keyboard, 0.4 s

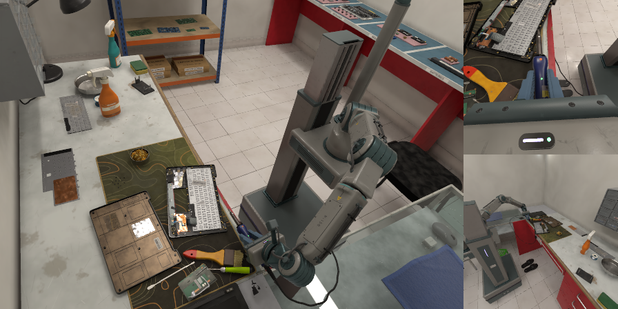R 144 803 452, -42 60 68, 85 0 53, 21. Base. Camera 1615, 8 71 70, 99 -12 0

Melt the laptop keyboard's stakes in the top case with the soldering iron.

> d51 r30 k1 q10 l7 x19
